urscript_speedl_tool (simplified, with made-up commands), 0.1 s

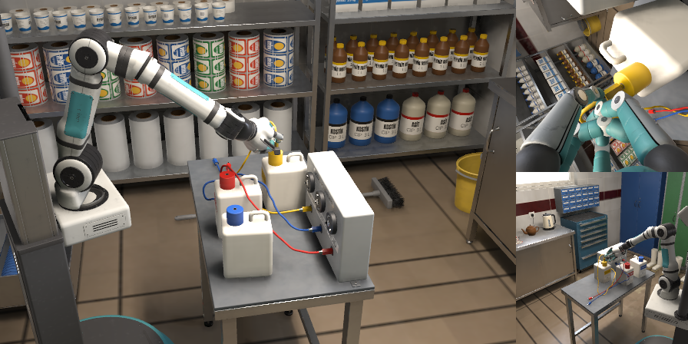R 48 827 1657, 52 53 67, -85 27 44, 7, tips 0 -8 147, -16 4 116, 16 21 147, 0 1 134, 21 8 90. Base. Camera 1071, 0 49 87, 100 1 0

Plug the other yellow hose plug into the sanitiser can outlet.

speedl(in_tool([0.000, 0.000, 0.000, 0.00, 0.00, 0.00]), a=5)
rq_move(236)
set_thumb([0.000, -0.014, 0.002])
set_index([0.000, 0.000, 0.000])
set_middle([0.000, 0.000, 0.000])
set_ring([0.000, 0.000, 0.000])
set_little([0.000, 0.000, 0.000])
set_base([0.000, 0.000, 0.00])
